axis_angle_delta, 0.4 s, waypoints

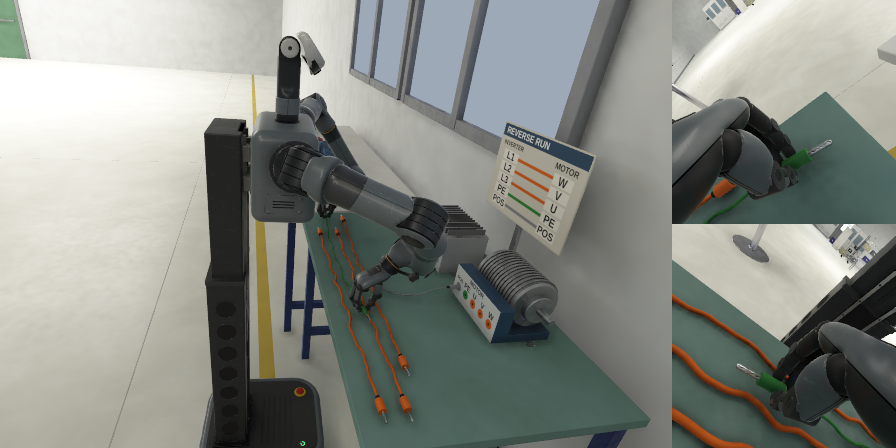R 297 -138 36, -6 -2 -100, -100 -7 6, 9, tips 16 34 123, 25 60 125, 6 58 124, -13 41 57. L 248 523 35, -5 1 -100, 100 7 -5, 8, tips 16 -33 124, 25 -59 125, 6 -57 124, -13 -41 58. Base. Camera 27 -1107 784, 15 89 -43, 99 -12 9

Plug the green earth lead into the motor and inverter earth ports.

right position: 3.8 0.4 4.2; rotation: 0.04 -0.19 0.98 12.4; gripper: 0.0; thumb: 0.3 2.1 -0.8; index: -0.1 -1.2 -0.4; middle: 0.0 -1.0 -0.5; ring: 0.0 0.1 -0.1
left position: 4.2 -3.3 4.3; rotation: 0.00 -0.17 -0.99 12.8; gripper: 0.0; thumb: 0.3 -2.6 -1.0; index: -0.1 1.2 -0.5; middle: 0.0 1.1 -0.6; ring: 0.0 -0.1 -0.1
base: 0.0 0.0 0.0
